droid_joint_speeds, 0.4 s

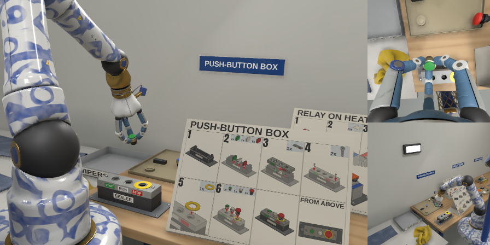R joints -65 24 -62 118 33 33 116, 520 80 178, 35 -1 -94, -63 -74 -23, 21, tips 0 -16 146, 16 10 145, -18 11 146. Torso joints 580. Base. Camera -391 -416 468, 92 33 -23, 34 -94 3

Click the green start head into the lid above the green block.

[0.00, 0.18, -0.03, 0.01, 0.03, 0.53, 0.35, 0.83, 0.000, 0.000, 0.000, 0.000, 0.000, 0.000, 0.000, 0.000, 0.000, 0.002, 0.000, 0.000, 0.000]
